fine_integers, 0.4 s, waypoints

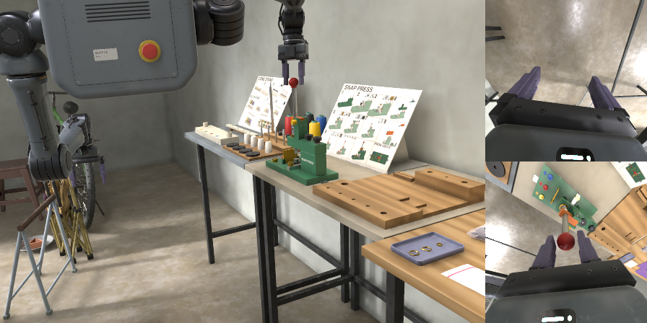R 347 -516 1119, -12 7 -99, -52 -85 1, 43. L 469 220 821, 0 0 -100, 0 100 0, 94. Base. Camera -1126 -71 1268, 95 -16 -26, -19 -98 -7
34708,-51626,111937,-29879,8368,2071,4290,46872,22049,82113,0,31415,0,9400,0,0,0

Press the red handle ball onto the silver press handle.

34708,-51626,113937,-29788,8346,2150,4290,46904,22048,82099,0,31415,0,9400,-6,-3,-1
